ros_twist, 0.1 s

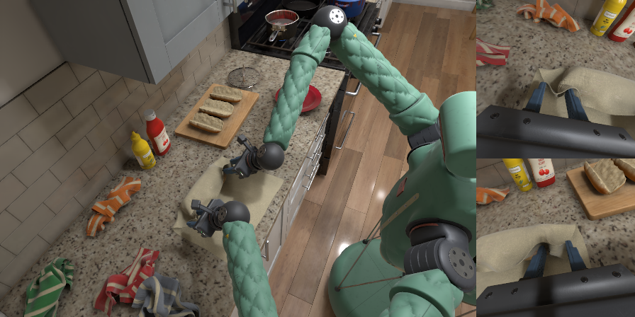R 741 54 488, 76 -11 -64, -15 -99 0, 38. L 777 290 489, 76 -11 -64, -14 -99 0, 39. Base. Camera 411 681 1366, 27 -58 -76, -94 -33 -8

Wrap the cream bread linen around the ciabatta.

right_twist: {linear: {x: -0.048, y: 0.005, z: 0.011}, angular: {x: 0.01, y: 0.07, z: 0.00}}
right_gripper: {position: 0.038}
left_twist: {linear: {x: -0.052, y: 0.002, z: 0.014}, angular: {x: -0.01, y: 0.07, z: 0.00}}
left_gripper: {position: 0.039}
cmd_vel: {linear: {x: 0.000, y: 0.000}, angular: {z: 0.00}}
